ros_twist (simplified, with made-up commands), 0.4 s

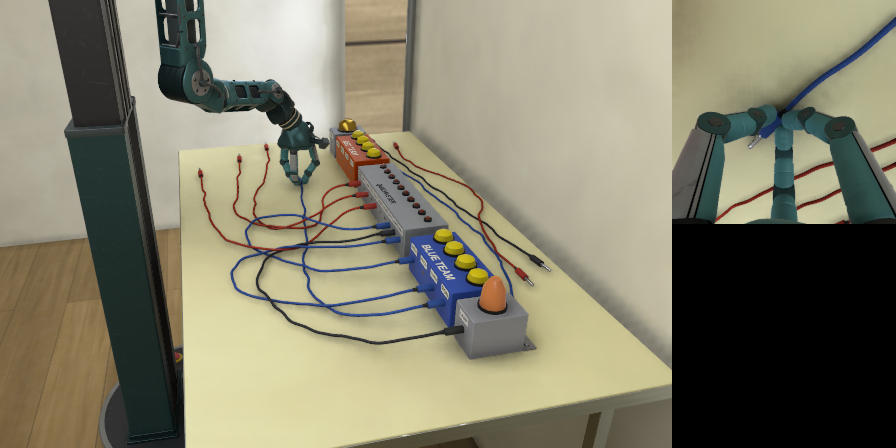R 304 167 796, 0 0 -100, -98 -20 0, 5, tips 0 -17 152, 6 3 150, -7 4 149. Base. Camera 123 -1321 1417, 17 88 -45, 98 -19 -1

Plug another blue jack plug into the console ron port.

twist: {linear: {x: 0.003, y: -0.017, z: 0.093}, angular: {x: 0.00, y: 0.00, z: -0.20}}
gripper: {position: 0.013}
thumb: {thumb_x: 0.000, thumb_y: 0.004, thumb_z: -0.004}
index: {index_x: -0.002, index_y: -0.003, index_z: -0.003}
middle: {middle_x: 0.003, middle_y: -0.003, middle_z: -0.005}
cmd_vel: {linear: {x: 0.000, y: 0.000}, angular: {z: 0.000}}
